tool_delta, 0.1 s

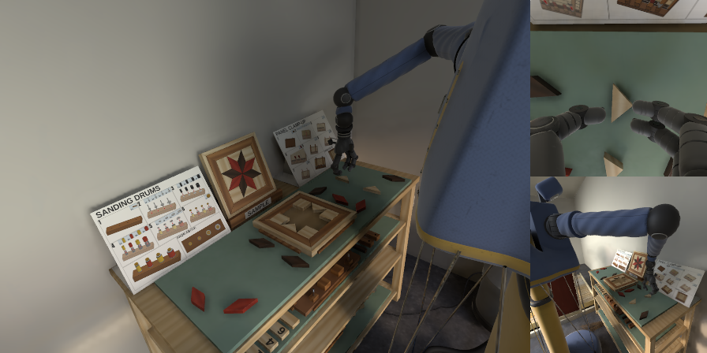R 313 710 1355, 0 100 0, 74 0 67, 36, tips 0 -30 159, 15 29 160, -15 29 160. Camera 773, -5 46 89, 99 10 0

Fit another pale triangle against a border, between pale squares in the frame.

R500501510500500500499t500500500i500500500m500500500
